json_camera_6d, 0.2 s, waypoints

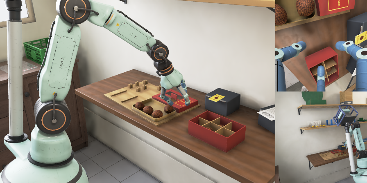R 182 32 1267, 43 75 50, 90 -35 -25, 70, tips 0 -43 146, 37 21 147, -37 21 146. Base. Camera 675, -5 -91 -41
{"arm": {"position": [0.182, 0.032, 1.267], "rotation": [0.006, -0.560, 0.829, 0.902, -0.355, -0.246], "gripper": 0.070, "thumb": [0.000, -0.043, 0.146], "index": [0.037, 0.021, 0.147], "middle": [-0.037, 0.021, 0.146]}, "base": [0.000, 0.000, 0.000]}

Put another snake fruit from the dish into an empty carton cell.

{"arm": {"position": [0.157, 0.021, 1.303], "rotation": [-0.125, -0.518, 0.846, 0.923, -0.374, -0.092], "gripper": 0.070, "thumb": [0.000, -0.044, 0.146], "index": [0.037, 0.021, 0.147], "middle": [-0.038, 0.022, 0.146]}, "base": [0.000, 0.000, 0.000]}
